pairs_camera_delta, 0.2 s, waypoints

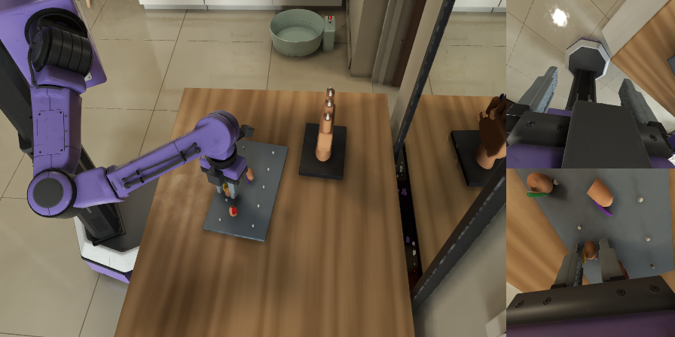R -60 49 1018, 6 59 81, 88 35 -32, 27. L -186 -582 1066, 6 59 81, 40 73 -56, 94. Base. Camera 1716, -6 -59 -81

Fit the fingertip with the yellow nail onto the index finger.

R: position x=+0 y=+0 z=+0 grip=-27 | L: position x=+0 y=+0 z=+0 | base forward=+0 left=+0 turn_left=+0.0
